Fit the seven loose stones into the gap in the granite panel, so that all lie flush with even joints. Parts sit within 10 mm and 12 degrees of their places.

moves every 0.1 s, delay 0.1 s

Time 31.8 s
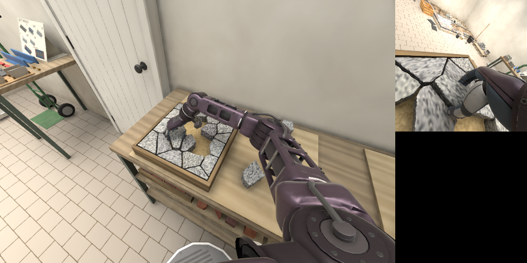C548 R478626356500600498400500492054t513506605i520570605m505574605r492535547l482535542e552581319 E478548

R500498498t500489500i500513500m500511500r500500501l500499502
R500498498t500487499m500511500r500499503
R500494499i500509500r500499506l501498505
R502490499500501499500i500505499l500499503
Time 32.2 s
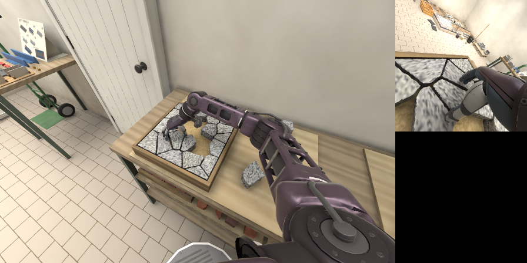C548 R478625356500600498400500491078t512494604i520583606m506586606r492534550l482534545e552581320 E478548

R513488498500507500500
R527490498500515500500r500500502l500500501
R543494497500524500500i500501500r500500502l500500501
R554497497500529500500
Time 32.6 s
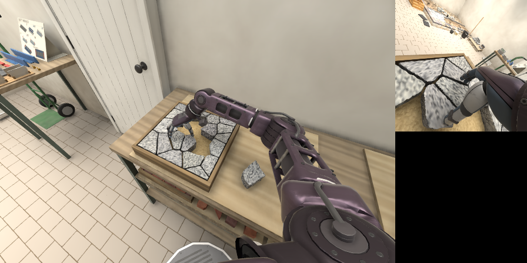C548 R489621356500600498401500512081t512492604i520586605m506586606r492534554l482533547e565579316 E478548

R561499497500533500500r500500502l500500501
R563499496500535499500l500500501
R563499496500535499500l501500502
R564499497500536500500
